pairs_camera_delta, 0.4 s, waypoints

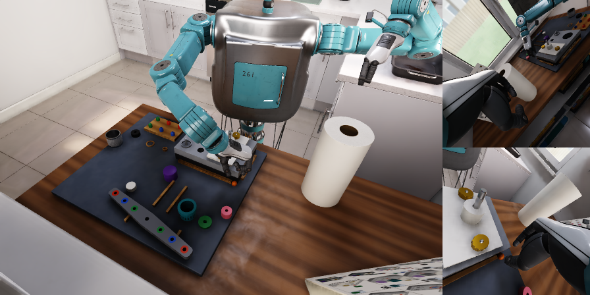R 44 72 757, -2 73 68, 99 -6 9, 15, tips 15 26 124, 15 68 125, 6 44 74. L 418 -190 758, -2 73 69, 62 -53 58, 12, tips 17 -27 106, 18 -66 108, 7 -43 74. Base. Camera 650, 2 -73 -68

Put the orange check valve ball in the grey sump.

R: position x=-3 y=+35 z=+33 rotation rx=-0.1 ry=+3.3 rz=+3.4 grip=-1 thumb thumb_x=+0 thumb_y=+0 thumb_z=+0 index index_x=+0 index_y=+0 index_z=+0 middle middle_x=+0 middle_y=+0 middle_z=+0 | L: position x=+0 y=+0 z=+0 grip=+1 thumb thumb_x=+0 thumb_y=+0 thumb_z=+0 index index_x=+1 index_y=+0 index_z=+0 middle middle_x=+0 middle_y=+0 middle_z=+0 | base forward=+0 left=+0 turn_left=+0.0
